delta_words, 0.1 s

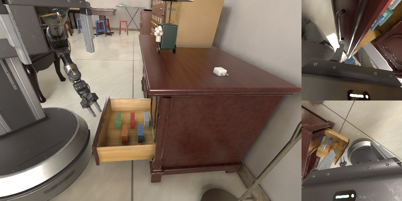R -173 78 287, 0 100 0, -63 0 -78, 110. L -317 574 709, 60 58 -56, 73 -68 7, 46. Camera 720, 3 55 84, 100 -5 0

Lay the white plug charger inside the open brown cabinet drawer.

R right 0 L right 22 up 26 near 69 tipnear 1 cw 2
